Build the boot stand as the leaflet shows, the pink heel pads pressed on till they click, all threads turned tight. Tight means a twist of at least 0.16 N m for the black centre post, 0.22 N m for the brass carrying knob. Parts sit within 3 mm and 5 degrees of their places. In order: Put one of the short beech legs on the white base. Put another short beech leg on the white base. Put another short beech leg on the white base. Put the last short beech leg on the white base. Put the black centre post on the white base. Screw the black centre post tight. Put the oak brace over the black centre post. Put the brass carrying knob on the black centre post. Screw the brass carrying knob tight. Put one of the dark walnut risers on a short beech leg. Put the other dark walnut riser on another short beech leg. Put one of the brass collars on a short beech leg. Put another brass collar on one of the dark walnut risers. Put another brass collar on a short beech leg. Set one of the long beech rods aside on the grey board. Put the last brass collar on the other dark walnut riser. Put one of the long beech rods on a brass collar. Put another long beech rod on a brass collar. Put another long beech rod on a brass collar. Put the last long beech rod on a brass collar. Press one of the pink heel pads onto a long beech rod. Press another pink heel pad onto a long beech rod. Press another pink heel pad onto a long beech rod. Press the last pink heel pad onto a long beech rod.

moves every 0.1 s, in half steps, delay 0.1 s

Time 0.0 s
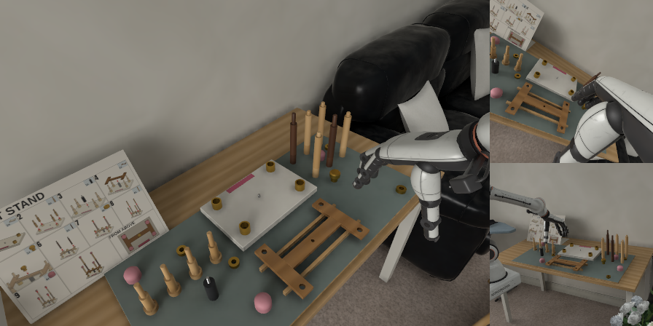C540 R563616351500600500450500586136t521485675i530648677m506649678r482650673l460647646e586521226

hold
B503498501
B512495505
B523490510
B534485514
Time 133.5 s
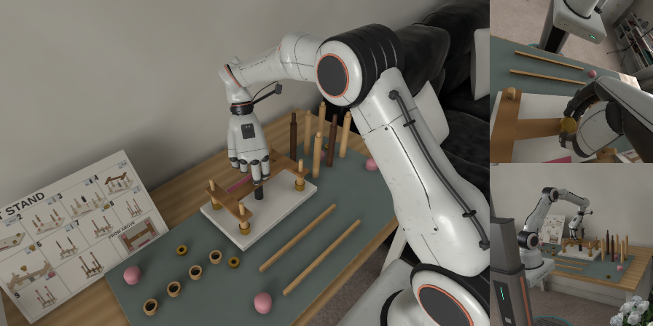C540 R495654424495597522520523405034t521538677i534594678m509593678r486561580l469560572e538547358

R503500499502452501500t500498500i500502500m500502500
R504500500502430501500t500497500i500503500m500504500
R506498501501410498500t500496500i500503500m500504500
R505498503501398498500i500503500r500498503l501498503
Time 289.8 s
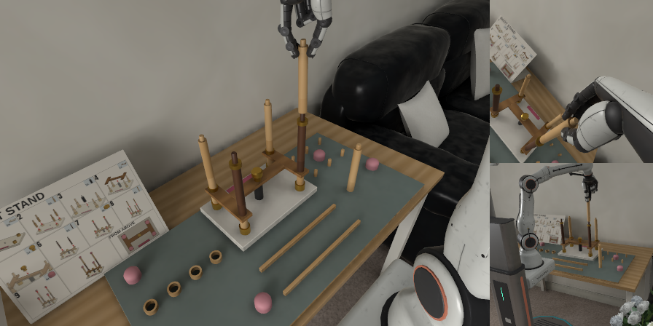C540 R530567432500600500415499553014t521549676i534583679m508585678r486561579l469559572e571521317

hold
hold
R506508497501500503500
R510518494502500505500
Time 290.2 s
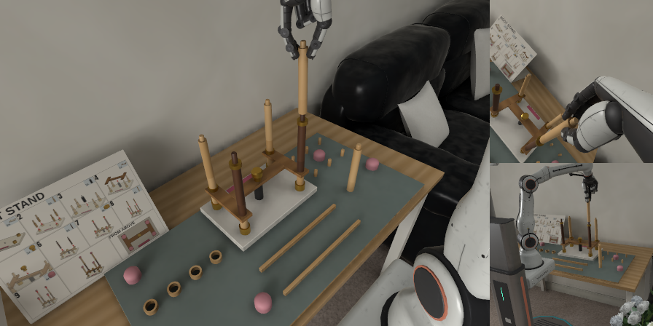C540 R530567432499600501415499553014t521549676i534583679m508585678r486561579l469559572e571521317

R507528495
R502530496
R501520498
hold
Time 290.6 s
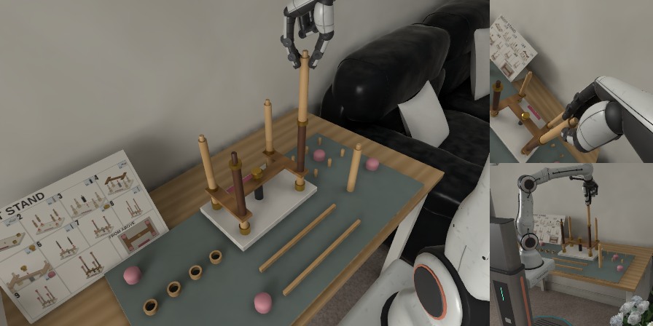C540 R531573432497600501415497553014t522549676i534583678m508585677r486561579l469559572e571521315

hold
hold
R500502500500498500500t500507498i499495499m500497499
R500502500500496500500t500499500i500499500m500499500
R500502500500496500500i500501500m500501500
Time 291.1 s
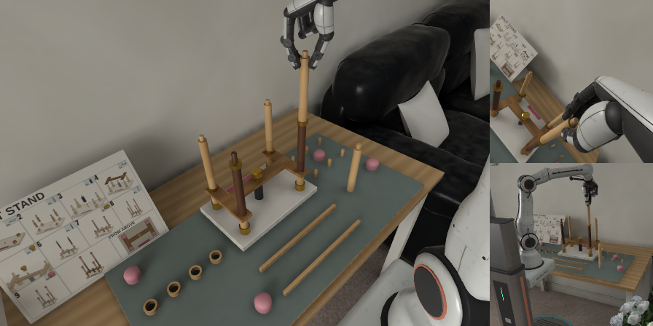C540 R531573432497600502414497552015t521548676i534583679m508585678r486561579l469559572e571521315

R501498498500496500500t500499500i500502500m500502500
R501482498t500499500i500503500m500503500
R501462498t500498500i500503500m500503500
R501440498t500492500i500510500m500508500r500498505l501498505
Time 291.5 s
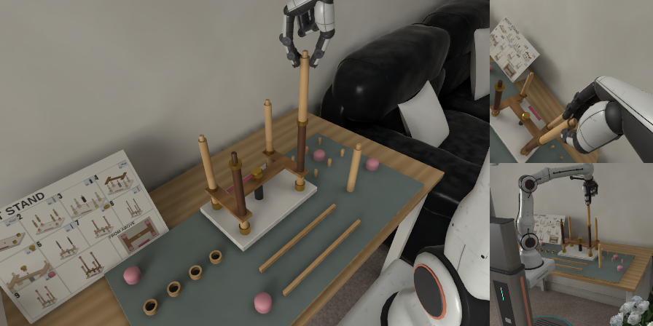C540 R531569432497600502414497550020t521546677i534586679m508588678r486561579l469559572e571521316

R502426501t500489500i500513499m500511500l500498504
R511426506i500510499m500508500r500497509l501497508
R522442514r500499506l501499504
R535500523r500500505
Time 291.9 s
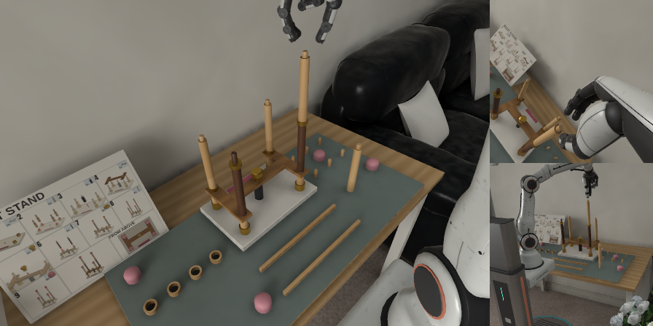C540 R533554434497600502414497550042t521535677i534598678m509598678r486558588l469556580e571522321

R545558531498500499500r500500503l500500502
R552588534r500500503
R551590532r500500503l500500502
R550588524501500498500r500499502l501500503
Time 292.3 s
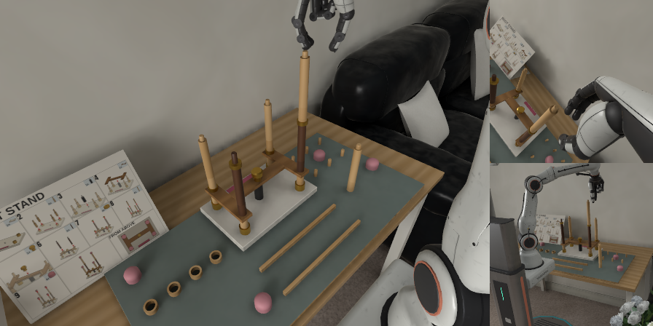C540 R544570441497600501414497550043t521535677i534598678m509598678r486558592l469556582e573523326

R552588516r500499502
R554590506501502498500
R552590496
R552588487499500497500
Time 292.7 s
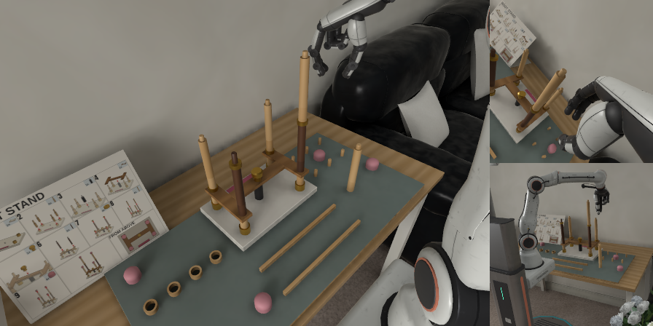C540 R556591443498600501414498551043t521535677i534598678m509598678r486557594l470556584e575523327

R551588480
R551588473
R550586465
R547586466501502498500
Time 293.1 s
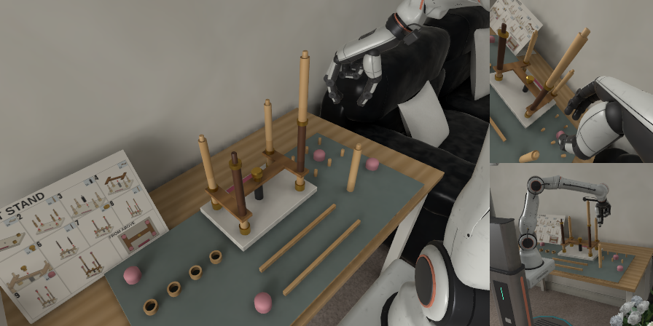C540 R567611438499600500414499551043t521534677i534598678m509598678r486557594l470556584e577523327

R541584470
R530582477499500497500
R519576485
R509560491
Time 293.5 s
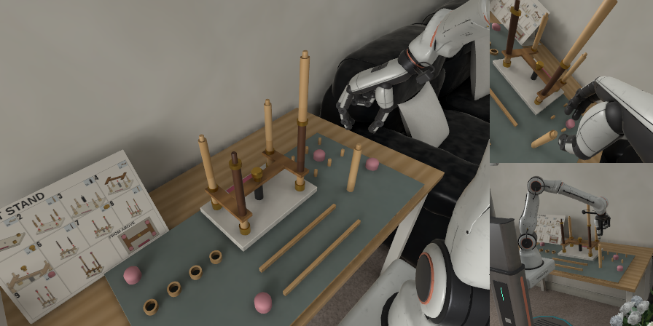C540 R574629433500600500414500551043t521534677i534598678m509598678r486557594l470556584e579524329

R503538495
R499518497
R500504500
hold
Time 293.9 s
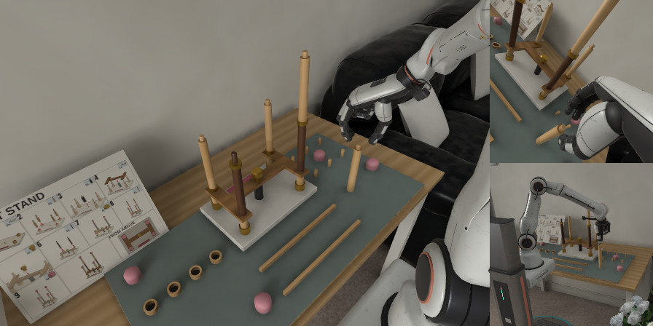C540 R575635433500600500414500551043t521534677i534598678m509598678r486557594l470556584e580525331

hold
R498512499t500503500i500498500m500498500
R498528499t500505500i500496500m500495500
R498542499t500505500i500496500
R498546499t500504500i500496500m500496500
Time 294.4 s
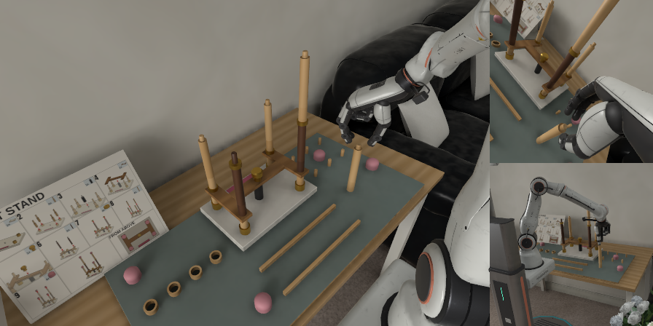C540 R575639433500600500414500551036t521538677i534596678m509595678r486557594l470556584e581526333

R498540499i500499500m500499500r500500499
R500528500t500501500i500499500m500499500r499500500
R501514498t500503499i500499500m500498500r500500499
Rt501508498i499496499m500496499r500501497l500500497
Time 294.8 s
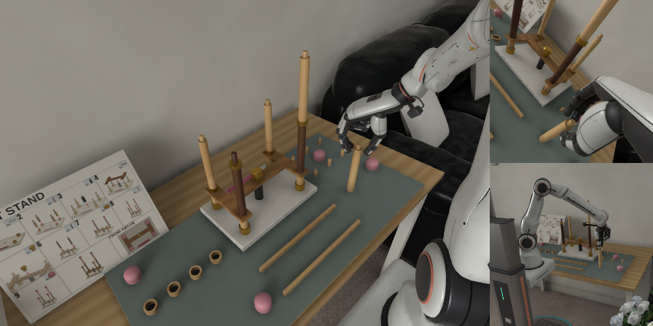C540 R575647433500600500414500551031t521541677i534593678m508593678r486557594l470556584e582527337

R499498497t500499500i500499500m501500500r501500500l500500501
Rr500500501
Rm500502501
hold
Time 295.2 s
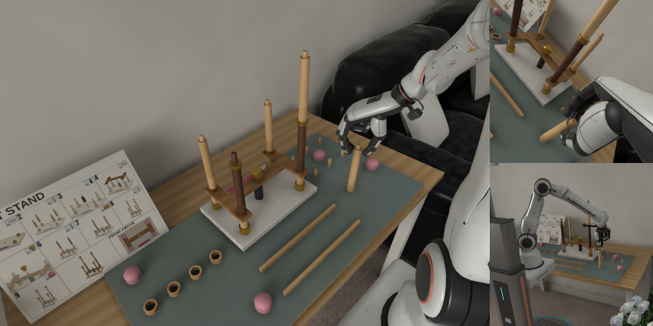C540 R575647433500600500414500551030t521541676i534592678m509592678r486557594l470556585e581527336

hold
R498498499
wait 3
Rt500505500i500496500m500494499
hold
Ri500496500m500495500
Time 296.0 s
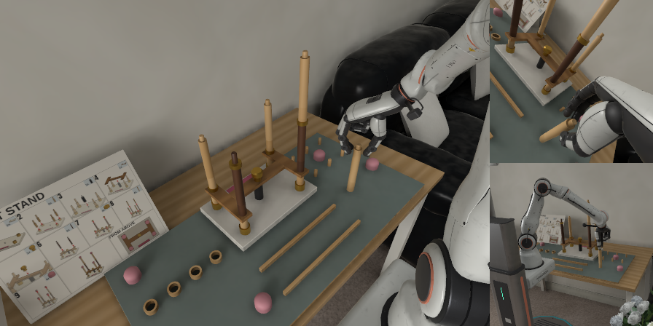C540 R574647433500600500414500551028t521541676i534591678m509591678r486557594l470556585e581527336

Rt500504500i500496500m500496500
Ri500496500m500496500
Rt500504500i500496500m500495500
Rt500499500i500495500m500501500
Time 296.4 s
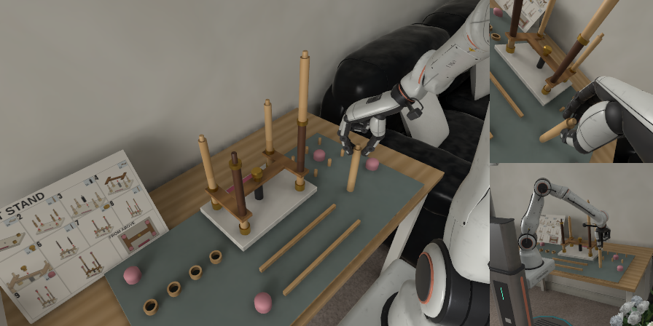C540 R574647433500600500414500551017t522546677i534585678m509584678r486557594l470556585e581527336

Rt500505499i499499500m500498499r500500499l501500499
Rt501512497i499497499m500496498r500500496l501500496
hold
R500492500t501510497i499496498m500495498r500500496l501501496
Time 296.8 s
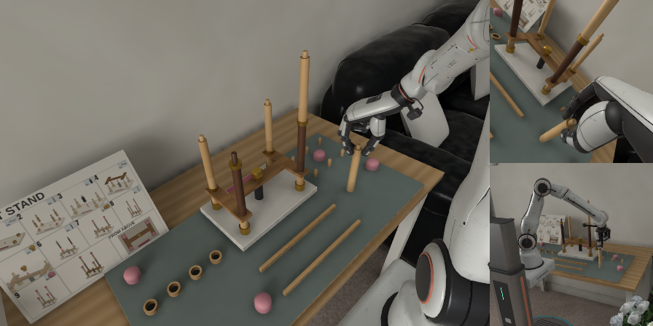C540 R574647433500600500414500551016t522548677i534584678m509584678r486557591l470556582e581527336

R500476500t501511497i499494498m500494498r500500496l501501496
R499458497r500500496
R499448497r500501496l500501497
R496440495r500501496l500501497
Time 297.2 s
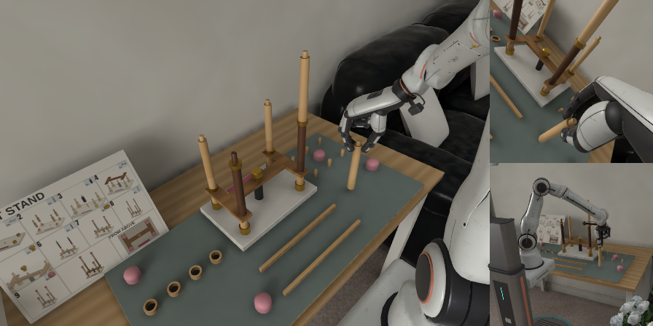C540 R574641433500600501414500551015t522548677i534584678m509584678r486557586l470557578e580525333

R490428490t501512497m499493497r499501496l500501497
R475424475498498499500t501513496i499494498r499501496l500501497
R455430458498494499500t501514496i499493498m499492497l500501497
R440436446500492500500t501515496r500502498l500501498
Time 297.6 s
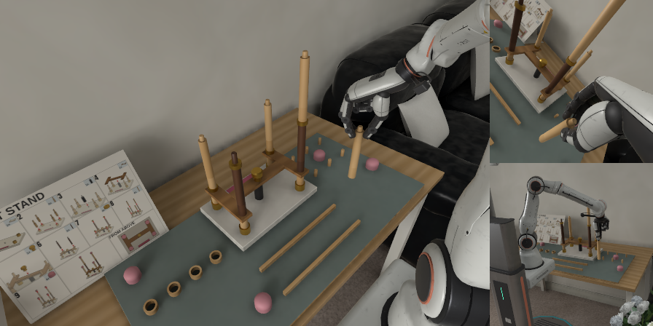C540 R570626429501600501414500550014t522548676i534584678m508583678r486558581l469559574e576522322

R436436441500492500500
R436436441497494501500r500502499
R436436441497494501500
R436438446497492501500i498492497
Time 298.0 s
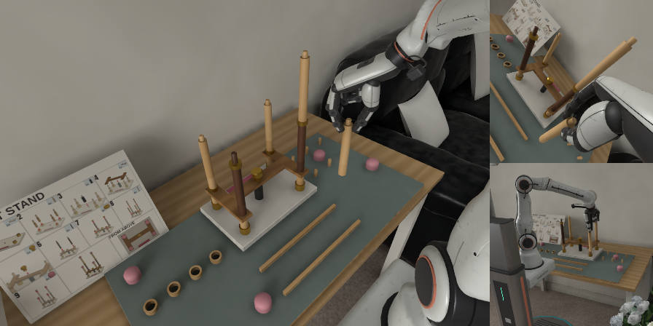C540 R557611417501600501411500546014t522549677i535584678m508583678r486560580l469559573e572520305

R435436447496492503500
R431434450498492504500
R430434454499492502500
R427434459497492501500
